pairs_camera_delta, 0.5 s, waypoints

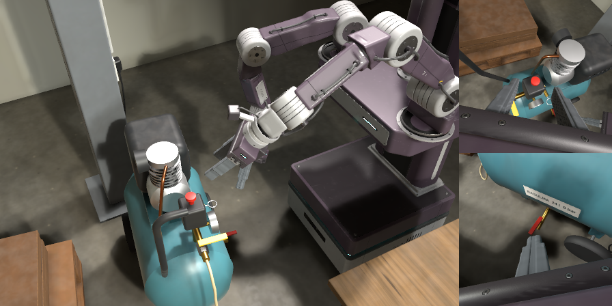R 37 110 1637, -28 95 13, -88 -31 35, 0. L -32 26 1126, -60 44 67, 27 -68 68, 57. Camera 1503, -3 -72 -69

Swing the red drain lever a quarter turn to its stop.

R: position x=+2 y=+51 z=+50 | L: position x=+2 y=+53 z=+50
